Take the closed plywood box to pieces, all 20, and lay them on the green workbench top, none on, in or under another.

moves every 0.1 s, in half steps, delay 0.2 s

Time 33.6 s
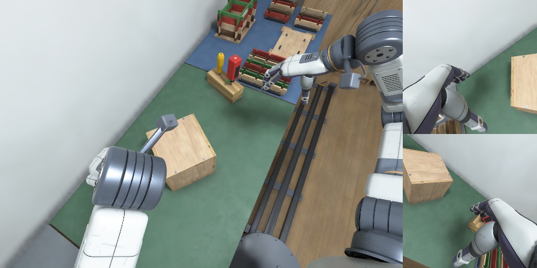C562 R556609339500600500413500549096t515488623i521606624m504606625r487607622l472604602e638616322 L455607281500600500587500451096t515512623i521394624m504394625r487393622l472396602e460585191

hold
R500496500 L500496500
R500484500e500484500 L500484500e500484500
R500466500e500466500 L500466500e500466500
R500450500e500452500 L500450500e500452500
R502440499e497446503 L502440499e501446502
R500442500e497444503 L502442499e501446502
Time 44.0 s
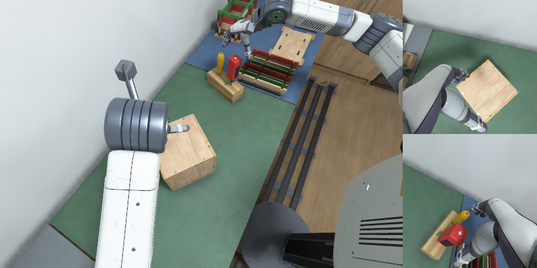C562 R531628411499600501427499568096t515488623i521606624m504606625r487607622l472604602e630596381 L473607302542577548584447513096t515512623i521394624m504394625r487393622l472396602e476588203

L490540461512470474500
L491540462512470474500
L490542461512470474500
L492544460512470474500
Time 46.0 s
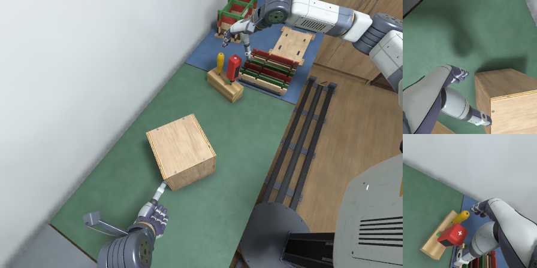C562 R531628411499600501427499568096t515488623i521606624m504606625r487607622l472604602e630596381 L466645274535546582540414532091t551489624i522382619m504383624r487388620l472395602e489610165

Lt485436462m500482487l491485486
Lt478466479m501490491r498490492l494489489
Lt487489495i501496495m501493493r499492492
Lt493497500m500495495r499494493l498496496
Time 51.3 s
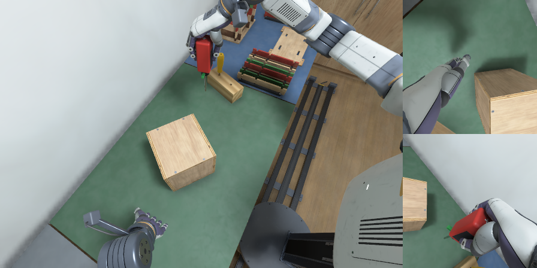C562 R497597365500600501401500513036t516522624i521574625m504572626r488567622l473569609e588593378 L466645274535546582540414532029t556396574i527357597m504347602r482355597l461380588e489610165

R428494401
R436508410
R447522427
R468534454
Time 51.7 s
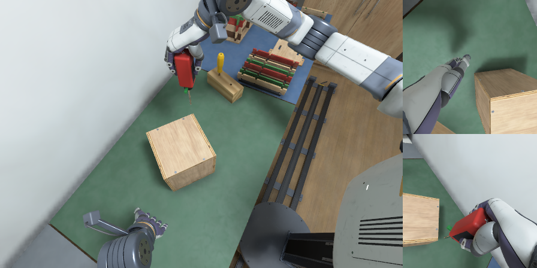C562 R483596347500600501400500509036t516522624i521574625m504572626r488567622l473569609e572591372 L466645274535546582540414532029t556396574i527357597m504347602r482355597l461380588e489609165

R483540477
R496528495
hold
Rt502538486i499480495
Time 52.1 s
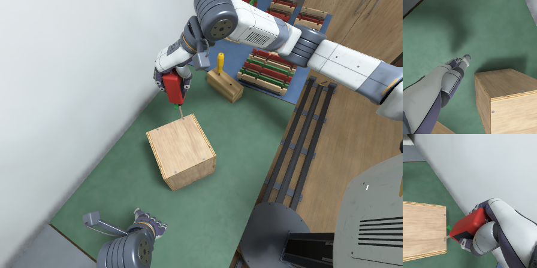C562 R479603340500600500400500510036t516522624i521574625m504572626r488567622l473569609e569595369 L466645274535546582540414532029t556396574i527357597m504347602r482355597l461380588e489610165

R502498499
hold
R501500504
R502504514
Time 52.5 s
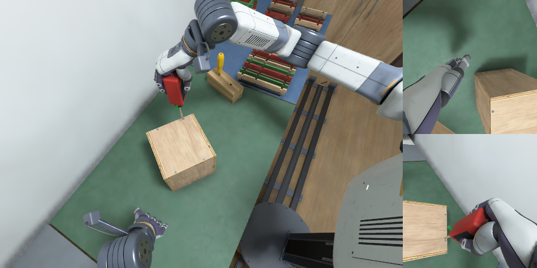C562 R479603340500600500400500510036t515522624i521574625m504572626r488567622l473569609e569595369 L466645274535546582540414532029t556396574i527357597m504347602r482355597l461380588e489609165

R503508519
R503510516
R501508507
R501506502
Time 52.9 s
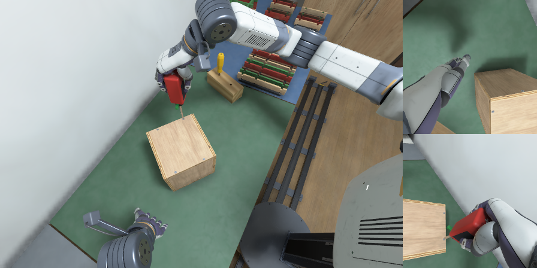C562 R479605343500600500400500510036t515522624i521574625m504572626r488567622l473569609e570596369 L466645274535546582540414532029t556396574i527357597m504347602r482355597l461380588e489609165

R499506498
R502508499
R500510500
R500514500
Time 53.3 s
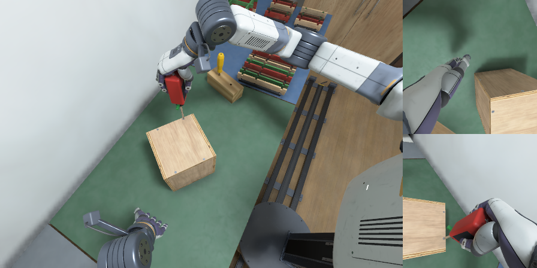C562 R479607343500600500400500510036t515522624i521574625m504572626r488567622l473569609e571597370 L466645274535546582540414532029t556396574i527357597m504347602r482355597l461380588e489609165

R500520500
R500526500
R500532500
R498534501
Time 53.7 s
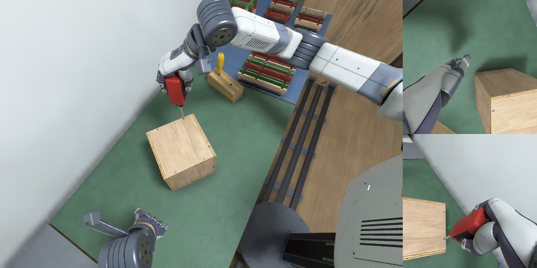C562 R479607343499600501400499510036t515522624i520574625m504572626r488567622l473569609e571597370 L466644274534546582540414531029t556396574i527357597m504347602r482355597l461380588e489609165

R498534501t499538484i501479494m501486496
R498534504
hold
R497532505
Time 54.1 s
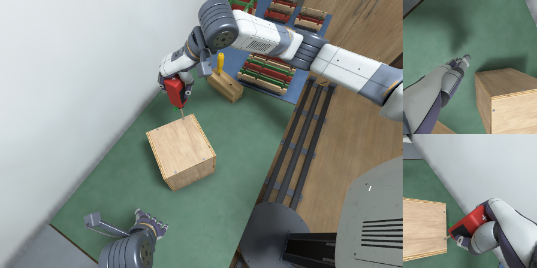C562 R479608343498600501401498511033t528524623i519575625m504568624r488567622l473569609e572598370 L466644273534546582540414531029t556396574i527357597m504347602r482355597l461380588e489609165

hold
R498532504
R498532504
R498530504
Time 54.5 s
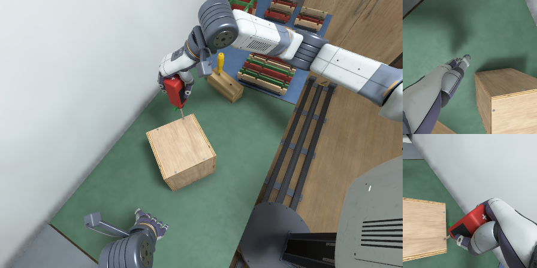C562 R479608343498600501401498511033t528524623i519575625m504568624r488567622l473569609e572598370 L466644274534546582540414531029t556396574i527357597m504347602r482355597l461380588e489610165

hold
hold
hold
hold
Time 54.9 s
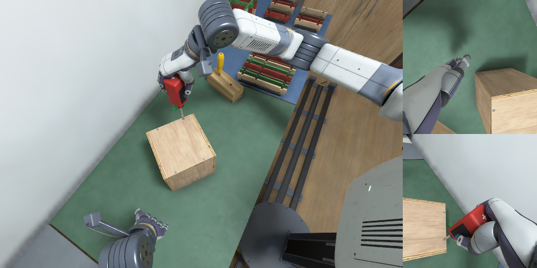C562 R479607343498600501401498511033t528524623i519575625m504568624r488567622l473569609e572598370 L466644274534546582540414531029t556396574i527357597m504347602r482355597l461380588e489610165

hold
hold
hold
R497532505
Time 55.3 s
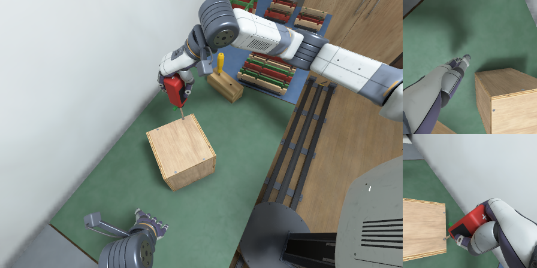C562 R479607343498600501401498510033t528524623i519575625m504568624r488567622l473569609e572598370 L466644274534546582540414531029t556396574i527357597m504347602r482355597l461380588e489609165

R497530505
hold
R497530503
hold
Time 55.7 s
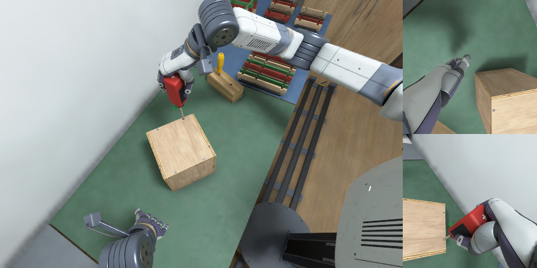C562 R479606343498600501401498510033t528524623i519575625m504568624r488567622l473569609e571597370 L466644274534546582540414531029t556396574i527357597m504347602r482355597l461380588e489610165

R498530504
R498530504
R498530504
R498528504
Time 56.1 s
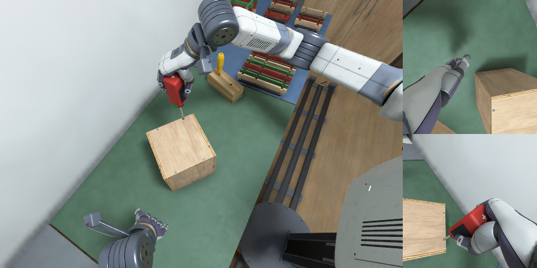C562 R479606343498600501401498510033t528524623i519575625m504568624r488567622l473569609e571597370 L466644274534546582540414531029t556396574i527357597m504347602r482355597l461380588e489609165

hold
hold
R497528503
hold
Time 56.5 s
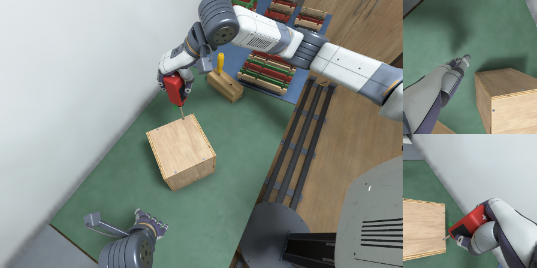C562 R479606343498600501401498510034t527523623i519575625m504568625r488567622l473569609e571597370 L466644274534546582540414531029t556396574i527357597m504347602r482355597l461380588e489609165

R497528503
R498528504
R498528504
R498528504
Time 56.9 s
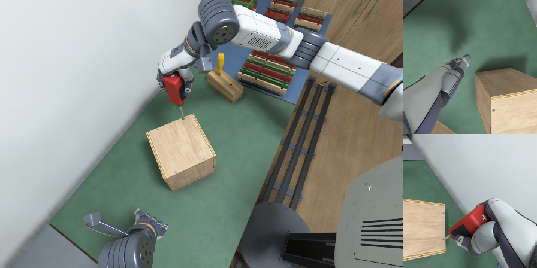C562 R479605343498600501401498510034t526523623i520575625m504569625r488567622l473569609e571597370 L466644274534546582540414531029t556396574i527357597m504347602r482355597l461380588e489609165

R497526505
hold
hold
R497528503
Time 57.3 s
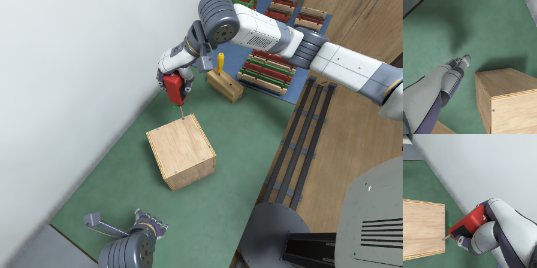C562 R479605343498600501401498510034t525523623i520575625m504569625r488567622l473569609e571596370 L466644274534546582540414531029t556396574i527357597m504347602r482355597l461380588e489609165

hold
hold
R498526504
R498514504
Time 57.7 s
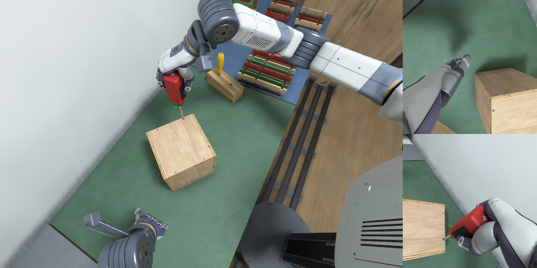C562 R479605343498600501401498510034t524523623i520575625m504570625r488567622l473569609e571596370 L466644274534546582540414531029t556396574i527357597m504347602r482355597l461380588e489609165

R498504504
R495500504
R496498501
R499498498
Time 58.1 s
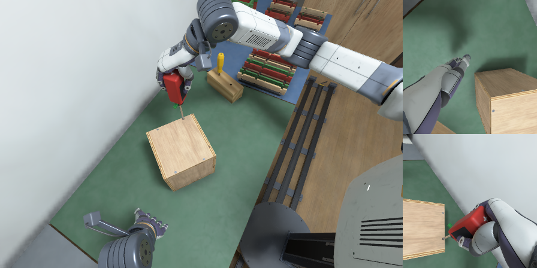C562 R479604344499600501400499510035t521523624i520575625m504571626r488567622l473569609e570596369 L466645274535546582540414532029t556396574i527357597m504347602r482355597l461380588e489610165

R500498494t500537485i500478495
R505498496
R506496498
R505496503t502537485m500484494
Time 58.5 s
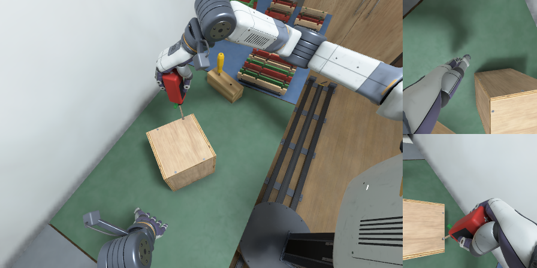C562 R479604343500600501400500510035t520523624i521576625m504572626r488567622l473569609e570595369 L466644274535546582540414532029t556396574i527357597m504347602r482355597l461380588e489609165

R502494506
R498494504
R496494501
R496496495
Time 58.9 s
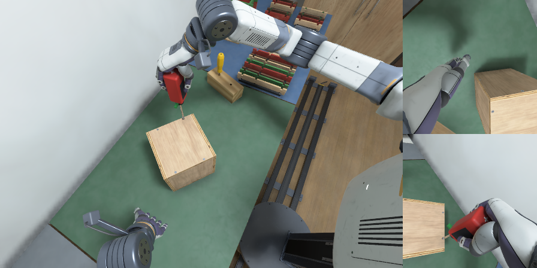C562 R479604344500600501400500510035t521523624i521576625m503571626r488567622l473569609e570595370 L466644274535546582540414532029t556396574i527357597m504347602r482355597l461380588e489609165

R498496494
R500496494t502537485
R505494496
R504492499
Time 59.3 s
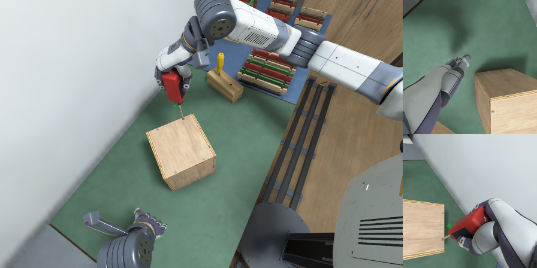C562 R478603343500600500400500510035t522523624i521576625m503571626r488567622l473569609e569595369 L466644274535546582540414532029t556396574i527357597m504347602r482355597l461380588e489609165

R503490503
R500486503
R500482500
R500478500
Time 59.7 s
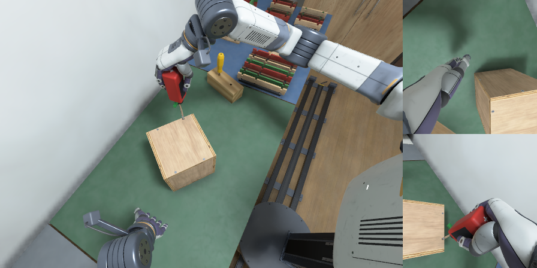C562 R479602343500600500400500510035t522523624i521576625m503571626r488567622l473569609e570594369 L466644274535546582540414532029t556396574i527357597m504347602r482355597l461380588e489609165

R503476500
R512478508t502537485i499477494e507484508
R520480514e516486513
R519486516
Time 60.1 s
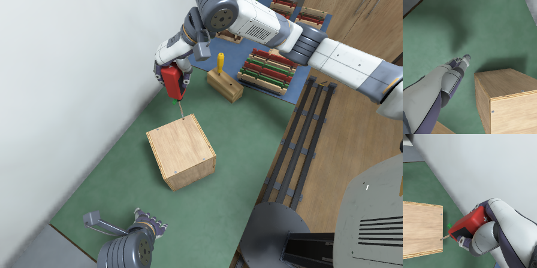C562 R479598344500600500400500509035t523523624i520576625m503571626r488567622l473569609e569592369 L466645274535546582540414532029t556396574i527357597m504347602r482355597l461380588e489610165

hold
hold
hold
hold
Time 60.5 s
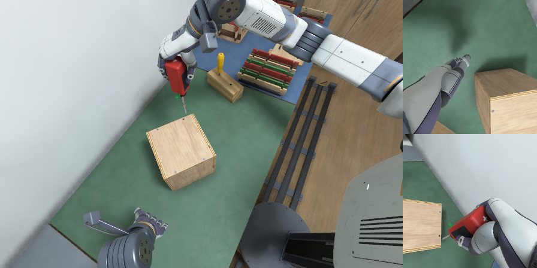C562 R482596346500600500400500510034t525524623i519576625m503570625r488567622l473569609e571591371 L466644274534546582540414532029t556396574i527357597m504347602r482355597l461380588e489609165

hold
R520496514
R542496527
R572496546
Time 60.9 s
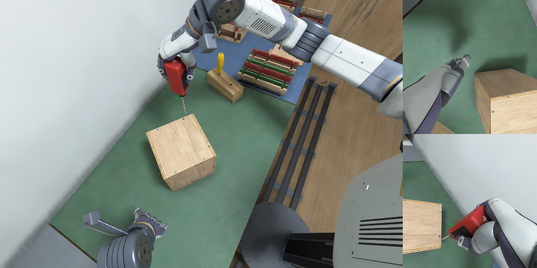C562 R483596347500600501400500510034t525524623i519576625m503570625r488567622l473569609e572591371 L466645274535546582540414532029t556396574i527357597m504347602r482355597l461380588e489609165

R587502555
R595522561
R588544556t498537485
R580566550
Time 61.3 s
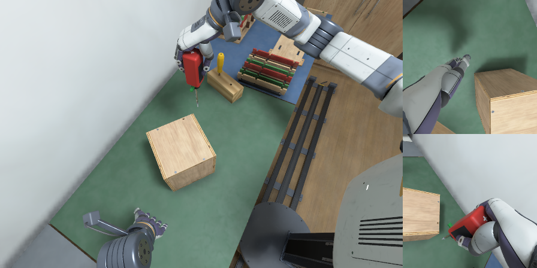C562 R499599357499600501400499510034t525524623i519576625m503570625r488567622l473569609e587594378 L466644274535546582540414532029t556396574i527357597m504347602r482355597l461380588e489609165

R572580546
R570586545
R570588545497500500500
R570586545
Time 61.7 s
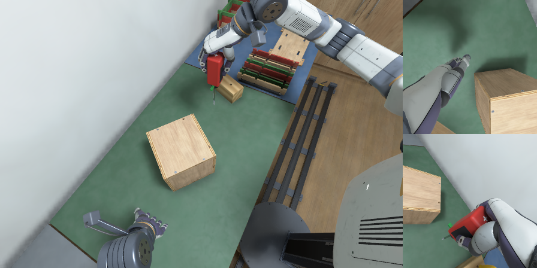C562 R511612365500600501400500510034t524524624i519576625m503570625r488567622l473569609e607600381 L466645274535546582540414532029t556396574i527357597m504347602r482355597l461380588e489609165

R569586543
R570586545
R568584545
R565582542
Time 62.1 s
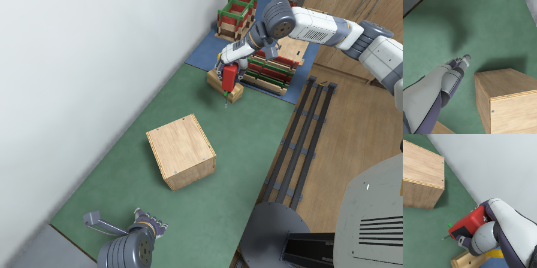C562 R526631375499600500400500510034t524524624i519576625m503570625r488567622l473569609e628600380 L466644274535546582540414532029t556396574i527357597m504347602r482355597l461380588e489609165

R557576535
R539564524t497537485m502486495
R519550513
R505534503
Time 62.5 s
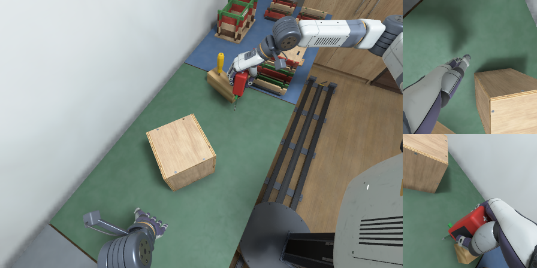C562 R535643380499600500400500509034t524524624i519576625m503570625r488567622l473569609e642595378 L466644274535546582540414532029t556396574i527357597m504347602r482355597l461380588e489609165

R500520500
R495506491
R491504484e494504502
R488504476
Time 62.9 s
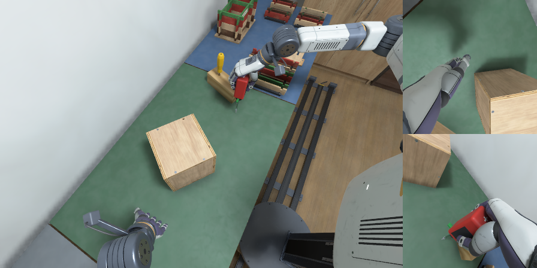C562 R536648381499600500400499510035t523524624i519576625m504571625r488567622l473569609e642596378 L466644274535546582540414532029t556396574i527357597m504347602r482355597l461380588e489609165

R485502476500500500500
R484502472
R482500470
R483496467
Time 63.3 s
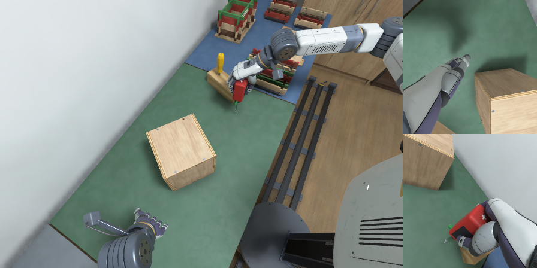C562 R533648376500600500400500510035t523524624i519576625m504571625r488567622l473569609e640598378 L466645274535546582540414532029t556396574i527357597m504347602r482355597l461380588e489610165

R483486467
R480460464
R477440461
R484450472
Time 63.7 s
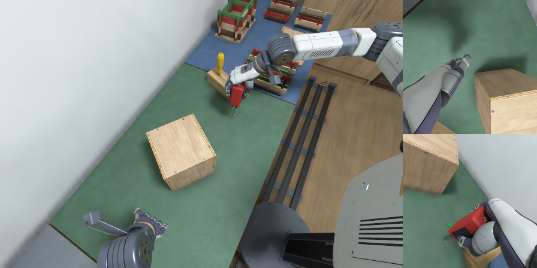C562 R530646370500600500400500510035t523524624i519576625m504571626r488567622l473569609e636601379 L466645274535546582540414532029t556396574i527357597m504347602r482355597l461380588e489610165

R494476487
hold
Rt500537486
R500498500
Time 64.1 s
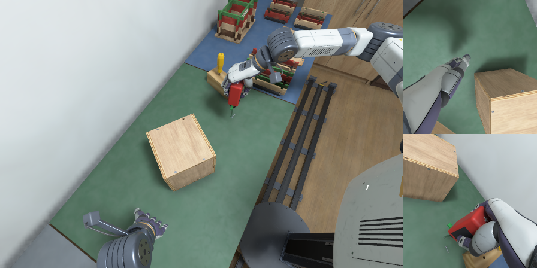C562 R528640366499600500400499510035t523524624i519576625m504571626r488567622l473569609e633601379 L466645274535546582540414532029t556396574i527357597m504347602r482355597l461380588e489610165

R493488495
R480470489
R463446482
R449426475
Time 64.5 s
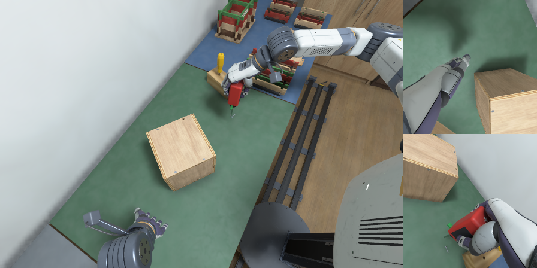C562 R526637365499600499400499510035t523524624i519576625m504571626r488567622l473569609e631602380 L466644274534546582540414532029t556396574i527357597m504347602r482355597l461380588e489610165

R440414470
R436408465
R435404464
R436404465
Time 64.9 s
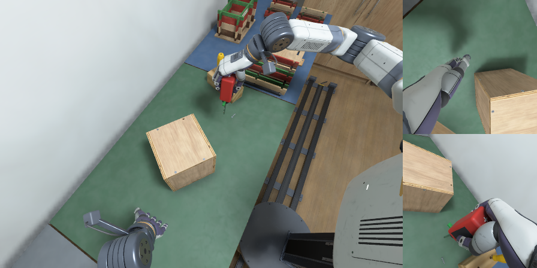C562 R516623361499600499400499510035t523524624i519576625m504571626r488567622l473569609e615604380 L466645274535546582540414532029t556396574i527357597m504347602r482355597l461380588e489610165

R430406465e390470492
R426414463e390462486
R418432457
R409456452
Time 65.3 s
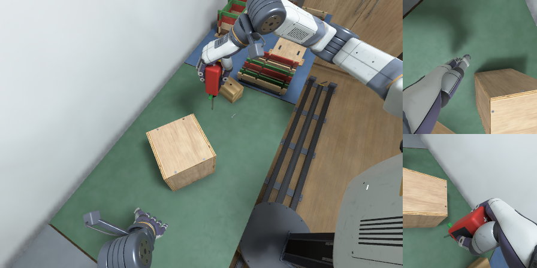C562 R501605353500600499400500510035t523524624i519576625m504571626r488567622l473569609e594599379 L466645274534546582540414532029t556396574i527357597m504347602r482355597l461380588e489610165

R399478447
R395492445498500501500
R395498445
R395500445
